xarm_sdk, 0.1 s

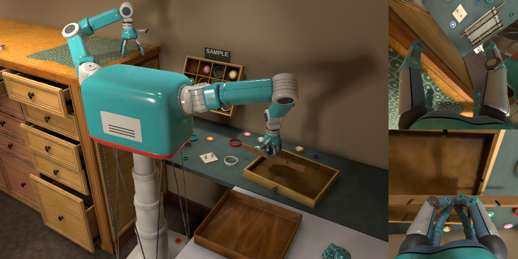R 292 -519 92, 8 -3 -100, 85 53 5, 5, tips 0 -8 122, 9 0 122, 0 10 122, -10 0 123. L 386 289 461, 0 0 -100, 0 -100 0, 126, tips 0 73 123, 73 0 123, 0 -73 123, -73 0 123. Base. Camera -1083 -797 1021, 78 38 -50, 43 -90 -2
right.set_servo_cartesian([292.3, -518.9, 91.7, 176.9, 4.0, 121.9])
right.set_gripper_position(35)
right.move_thumb(0.0, -8.5, 122.4)
right.move_index(9.0, 0.0, 122.3)
right.move_middle(0.0, 10.1, 122.4)
right.move_ring(-9.9, 0.0, 122.9)
left.set_servo_cartesian([385.5, 289.1, 461.1, 179.9, 0.1, 0.1])
left.set_gripper_position(850)
left.move_thumb(0.0, 72.7, 123.1)
left.move_index(72.8, 0.0, 123.1)
left.move_middle(0.0, -72.8, 123.1)
left.move_ring(-72.8, 0.0, 123.1)
base.move(0.0, 0.0, 0.0)

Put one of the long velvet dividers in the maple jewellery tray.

right.set_servo_cartesian([268.8, -562.8, 91.4, 176.3, 4.9, 121.1])
right.set_gripper_position(0)
right.move_thumb(0.0, 13.1, 107.3)
right.move_index(-20.5, 0.0, 97.3)
right.move_middle(-2.0, -20.9, 97.4)
right.move_ring(22.4, 0.0, 95.8)
left.set_servo_cartesian([385.6, 289.2, 461.1, 179.9, 0.0, 0.0])
